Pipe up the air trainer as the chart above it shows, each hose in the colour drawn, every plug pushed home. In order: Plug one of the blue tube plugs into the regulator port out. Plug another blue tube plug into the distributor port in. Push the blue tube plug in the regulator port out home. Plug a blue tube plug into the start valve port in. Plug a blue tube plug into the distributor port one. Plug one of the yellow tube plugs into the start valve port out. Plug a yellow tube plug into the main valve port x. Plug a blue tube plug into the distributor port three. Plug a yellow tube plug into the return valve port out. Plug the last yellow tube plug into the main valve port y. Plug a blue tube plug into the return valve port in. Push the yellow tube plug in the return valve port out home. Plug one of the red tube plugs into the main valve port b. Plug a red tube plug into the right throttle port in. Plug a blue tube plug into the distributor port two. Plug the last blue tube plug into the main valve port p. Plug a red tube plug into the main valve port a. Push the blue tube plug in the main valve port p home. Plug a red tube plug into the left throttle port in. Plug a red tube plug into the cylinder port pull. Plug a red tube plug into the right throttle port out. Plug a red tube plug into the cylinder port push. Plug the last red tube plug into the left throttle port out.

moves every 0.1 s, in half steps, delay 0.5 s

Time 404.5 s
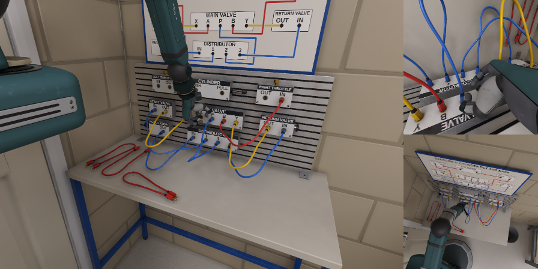C524 R502570450576549542439577519011t517528606i517566608m506543574e460442389

R477482468500504502500
R453466436501508506500
R439456420504508507500
R439456420504508507500
R442458422502510508500
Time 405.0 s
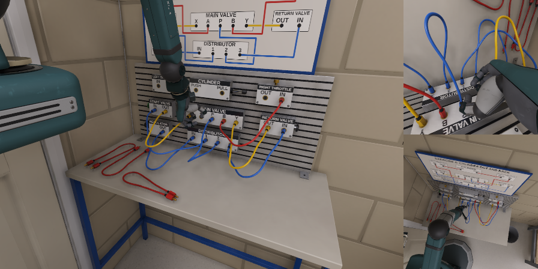C524 R500569445576549542439577519012t517527607i517566608m506543574e459440388

R442460424502510508500
R433466428504508509500
R424478438508508509500
R416504468512506510500
R412530499515502511500
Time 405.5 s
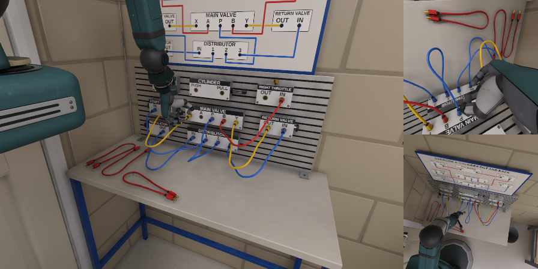C524 R485559427576553538436573526012t517527607i517566608m506543574e452425378

R415550525517500513500
R418558539519500513500
R419562545519498515500
R420562547517498515500
R418562547518498517500
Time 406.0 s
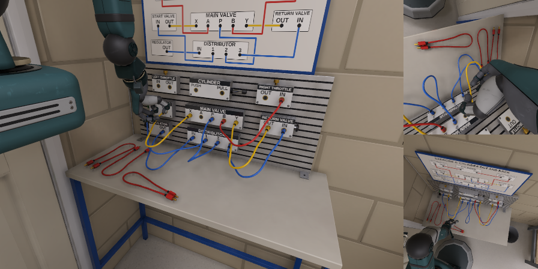C524 R465557415573556539432564535012t517527607i517566608m506543574e443420376

R417562545518498517500
R417562545516500519500
R418562547514500522500
R418560547514500522500
R422560548514502522500
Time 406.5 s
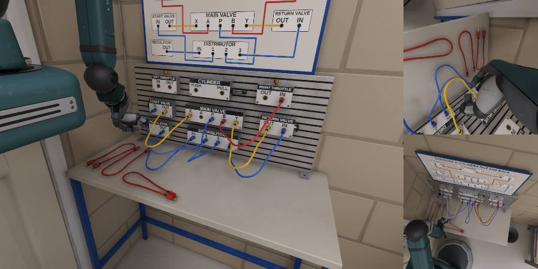C524 R448571425567558547426551543012t517527607i517566608m506543574e435433391

R442554558515508524500
R467546570513516526500
R508528580513522524500
R543510581510526520500
R565498581509528516500
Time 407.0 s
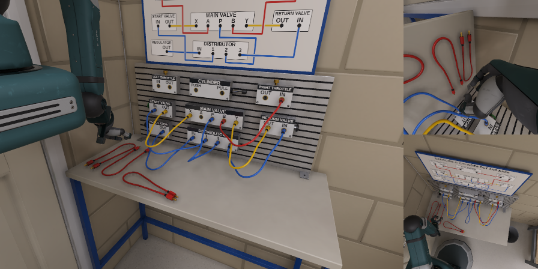C524 R427587437557562554419531550012t517527607i517566608m506543574e423453403

R572498575507526515500
R564512565507522513500
R549530551506516509500
R528552527503510505500
R510560508
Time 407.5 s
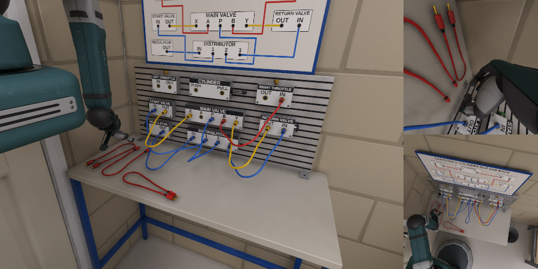C524 R430595458554567551427507568012t517527607i517566608m506543574e424466407

R500542500
hold
hold
hold
hold
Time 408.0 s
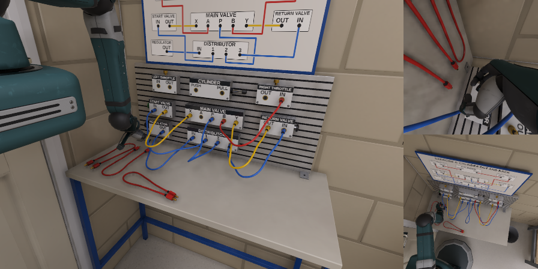C524 R441604468555569546436500577012t517527607i517566608m506543574e431478408

hold
R500520498
R498540498
R498544498
R498534500
R500526498
R500520498
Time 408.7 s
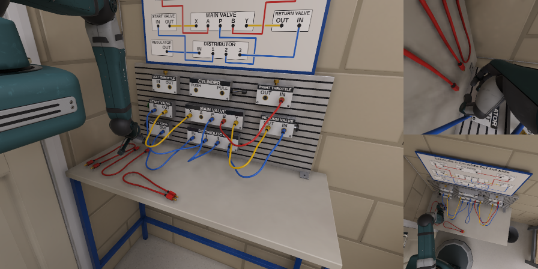C524 R441606468555569546436500577012t517527607i517566608m506543574e431480409

R498510500
hold
hold
Rt501505500i501495500
hold
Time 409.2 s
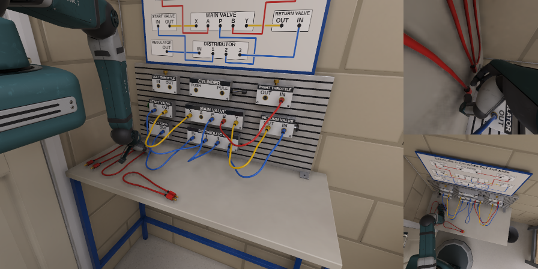C524 R440615468555569546436500577012t517527607i517566608m506543574e431489409

hold
Ri500495500
Ri500495500
R502502500t500498500
Ri500499500
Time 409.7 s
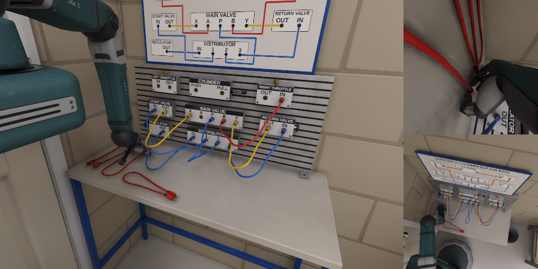C524 R440616468555569546436500577008t517530606i518563608m506543574e431490409

Rt501506496i501494496m500500498
Rt502516492i503486491m500500497
Rt503521489i504482488m500500497
Ri504482489m500500497
Rt503520489i504482489m500500497
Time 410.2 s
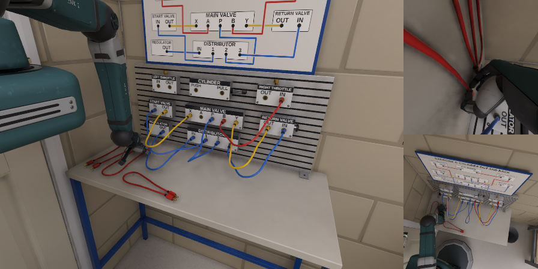C524 R440616468555569546436500577005t517531606i518559608m506543574e431490408

Ri504482489m500500497
Rt503521487m500500497
hold
R500492500500498498500t503522486i504482489m500500497
R500468500497498496500
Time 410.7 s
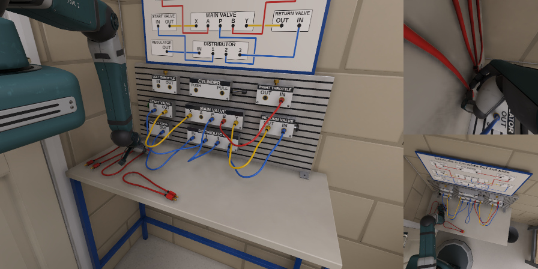C524 R440616468555569546436500577002t517533607i519557606m506543570e431490409

R500438502495494493500t502521487i503483490m500500497
R500414500492492489500t502518489i503486493m500500497
R495404493489488486500t501517490i502488494m500501498
R482400481489484484500t502519488i503486492
R471400467489482484500t502521486i503484490m500501499
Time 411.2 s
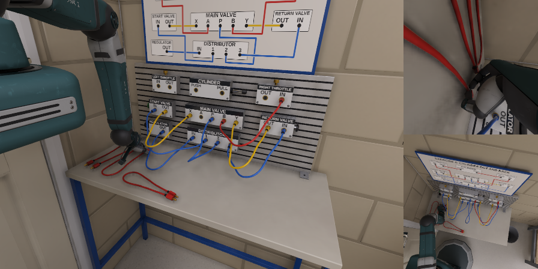C524 R440613468556569546435501576002t518533608i519556606m506543566e431487409

R463404456489480486500t502523484i503482488
R466406450487480484500t502524484i504482488
R478408443486478482500
R506420438484480479500t503525483i504482488
R542438435481484475500
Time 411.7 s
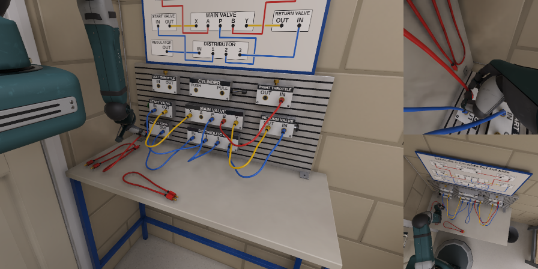C524 R436589464558566547427516567002t518533608i519555607m506544563e428460405

R573454437477488476500t502521485i502488495
R590466439477492476500t502520486
R581478455480496482500t502520486
R547490478t503521486i503485491
Rt503520487i504484489
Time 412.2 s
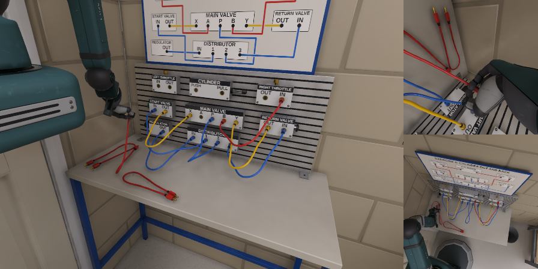C524 R435568449560562549421537550000t519538606i520549603m506545562e426435394

hold
R500500500500500500500t502517489i503486490m500501499
Rt502513492i503490493m500501498
Rt502508495i502494496m500501497
R500500500t501504496i501498498
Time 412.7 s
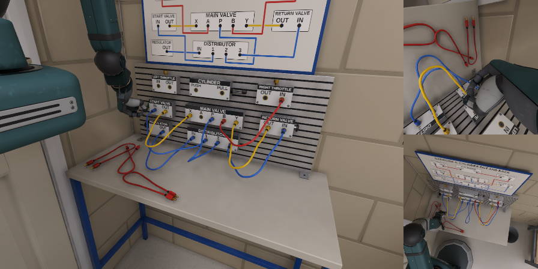C524 R448563440566561544425552541000t518541605i520549606m506545562e433428387

R495498505502508508500t501502497i501500499m500500501
R486494513504520518500t500499498i500504500m500498506
R480490520505526524500t500494500i499510502m500496510
R478490523505528525500t500494501i499510503m500499508
R480490520503530526500t500494501i499508502m500500506
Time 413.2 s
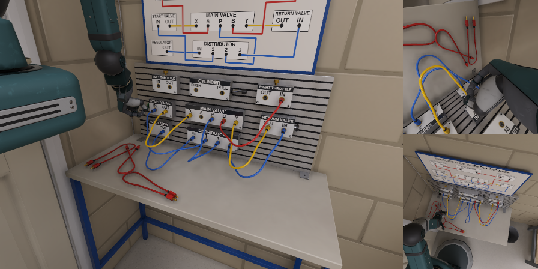C524 R448563440566561544425552541000t517540606i520550606m506546560e433428387

R480490520503528526500t500496501m500501506
R480490520505528525500t500498500
R480492520505528525500i499501500
R480492520503528526500
R480490520503528526500t500499501i499501500
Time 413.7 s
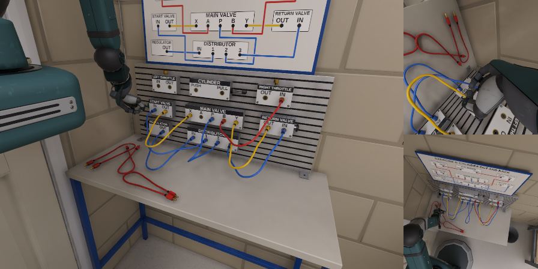C524 R444561444563570533427538557001t517535606i519559608m506543569e431427386

R479490518503528526500
R481492518503528526500t500498500i500502499
R481492518503528526500i500501500
R481492518503528526500t500498500i500502500
R482492520503528526500
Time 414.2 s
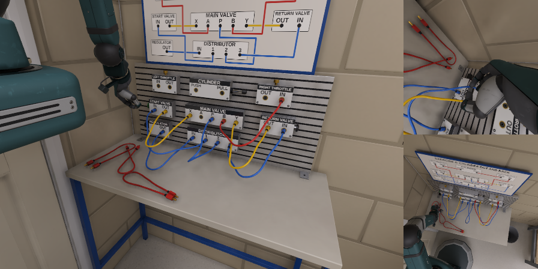C524 R439559448552583521438520576005t517532606i518562608m506543574e430426386

R484494520503528526500t500498500i499502500
R483498518503528526500
R481500518503528526500t500498500
R481502518503528526500
R484504520503528526500i500501499
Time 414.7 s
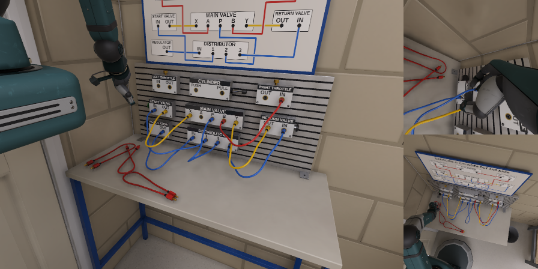C524 R433557454534593511460504592009t517530606i518564608m506544574e428426386

R484510522503528526500t500499500i500501500
R484518522503528526500
R482530522503528526500i500501500
R482544524503528526500
R485558527503528526500
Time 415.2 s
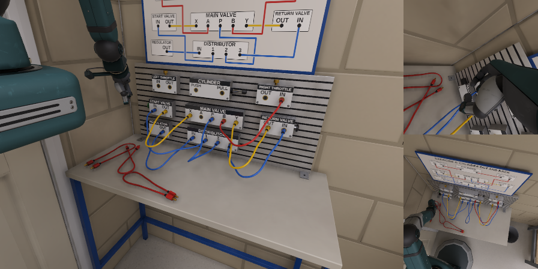C524 R428558458514599507485495599012t517528606i517566608m506544574e427428387

R485570527503528526500
R485578527503526526500
R485580527503526526500
R485578527503528526500
R485578527503528526500
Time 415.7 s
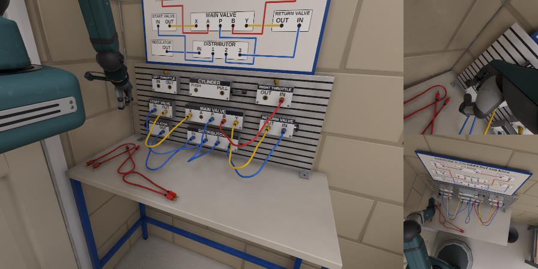C524 R423567465492599508512493599013t518527606i517567608m506544574e426437395

R487580525503524524500
R489582518504518518500
R494582511502512512500
R499576504
R502552500
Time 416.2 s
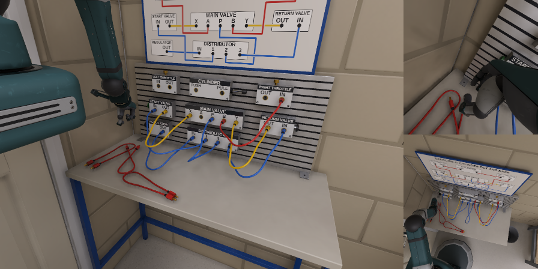C524 R418585472473595513535497593013t518527606i517567608m506544574e425453403

hold
R502502500
R502500500
hold
R502514500502502502500
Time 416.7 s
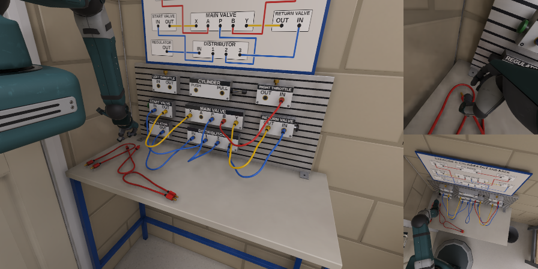C524 R415607475464592518546501589013t518527606i517567608m506544574e424477409

R502534500505504503500
R502542500
R500538502502502502500
R500528500502502502500
R502522498
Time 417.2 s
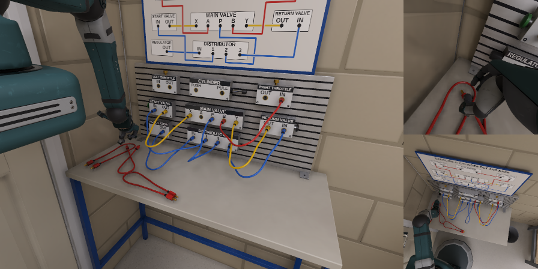C524 R416607475464592519547500589013t518527606i517567608m506544574e424478409

R502512500
hold
Rt500502500i500498500
R500502500t500505500i500495500
hold
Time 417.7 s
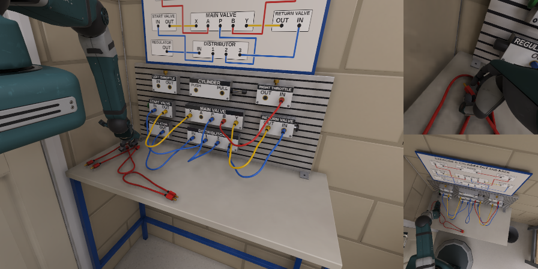C524 R416617475463590522549499587013t518527606i517567608m506544574e424488409

Rt500501500i501495500
Rt500503499i501495498m500500499
Rt500511495i502489494m500500497
Rt501519491i503483490
Rt501515492i503487492m500500497
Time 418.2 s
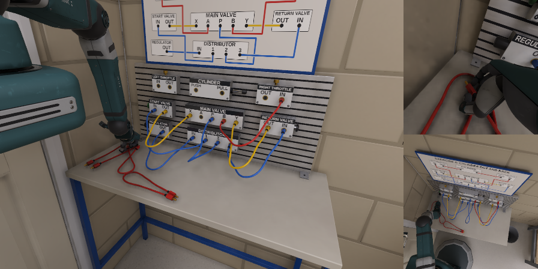C524 R416617475463590522549499587009t518530606i518564608m506544574e424488409

Rt501511496i501489495m500500497
Rt501506499i498493497m500500497
Rm500500497
Rm500500497
Rm500500497
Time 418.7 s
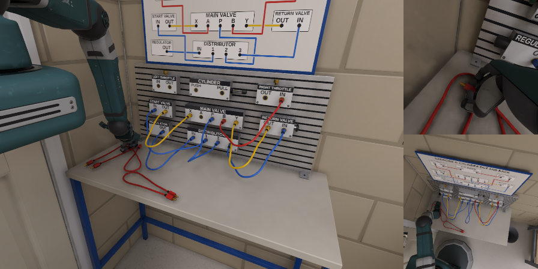C524 R416618475463590522549499587000t517536603i521559606m506544571e425489409

Rm500500497
R500498500
R500480500498502502500m500501498
R500456498499504504500
R493432485496512511500
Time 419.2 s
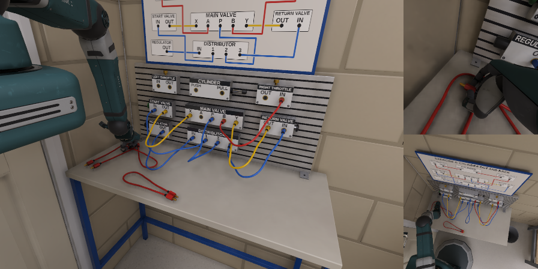C524 R416618475463590522549499587000t517536604i518560607m507544566e424489409

R484418469492518520500t501507498i502491495m500501499
R473416454489522525500
R464420444487524527500t501509496i502489494
R461422438485526527500t502511495i502487493
R461420436485526527500t503513493i503485491
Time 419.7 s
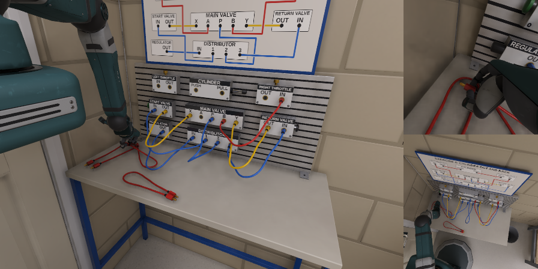C524 R416612475461590522551500586001t517536604i518560608m507545563e424484409

R473422438487528525500t503515493i503484490
R488426439486528523500t503516491i504483488
R515432444488532521500
R541440449489534518500t504518490i503481487
R564448455491536514500i504481488
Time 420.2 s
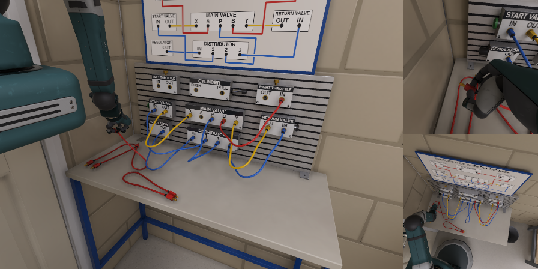C524 R407588460445580524566524571001t517536604i518559607m507545563e420455404

R582454459492536512500
R593458465494538509500
R596464469496538509500
R595476477496538509500
R597490487496538509500
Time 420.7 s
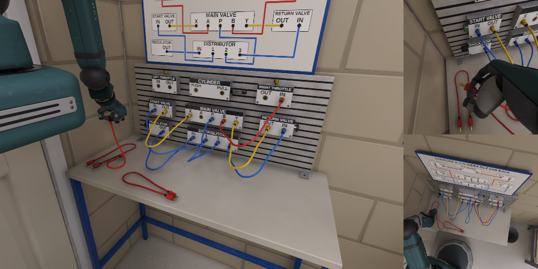C524 R411572448440573533577541550000t516537604i518559607m507545563e421439396

R600504500496538509500
R602518510496538511500
R606528518498538511500
R607534524498536509500
R607538526498536509500
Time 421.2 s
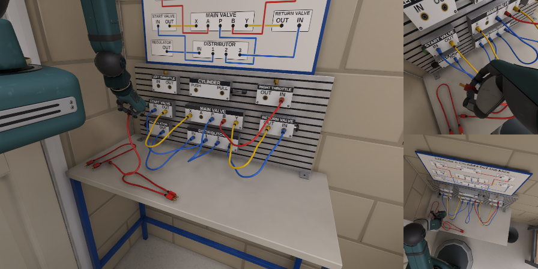C524 R437563441448569551584551517000t516537604i518559608m507545563e436428386

R607538526498536511500
R605536526500534508500
R601532527500530508500
R587522528499522506500
R569510529500514502500
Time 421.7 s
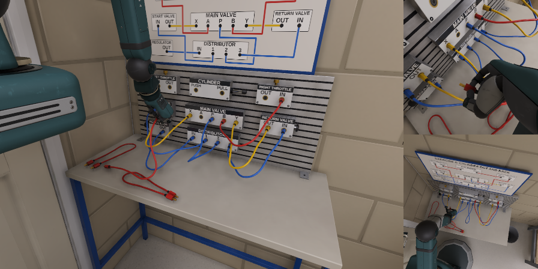C524 R463570446461566564580559488000t516537604i518559608m507545563e450435389

R557504529500508500500
R548500527500506500500t505517491i504482489
R532498518t504513494i503486492m500500499
R513500505t502509496i502488494m500500498
Rt502510496m500500499
